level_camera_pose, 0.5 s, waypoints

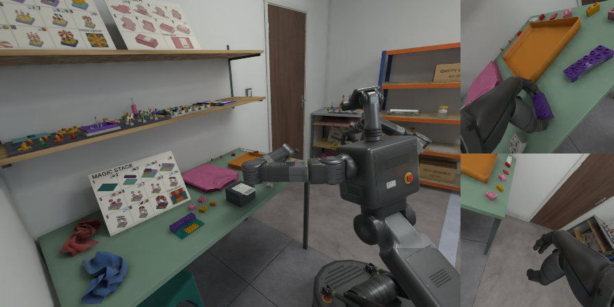R 724 515 1371, 0 100 0, -37 0 93, 44, tips 15 17 125, 24 76 125, 6 76 125, -10 40 66, -21 39 60. L 224 625 1236, 0 100 0, 51 0 -86, 58, tips 15 -10 124, 24 -83 125, 6 -83 125, -10 -40 63, -21 -40 57. Base. Camera 648, -3 34 94, 100 9 0
R681629593500600500463500593044t500500500i500500500m500500500r500500500l500500500 L556656559500600500551500414058t500500500i500500500m500500500r500500500l500500500 B500500500

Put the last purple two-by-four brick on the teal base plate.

L553643557500600500561500421043t503464492i498519497m500519495r500500495l500499496
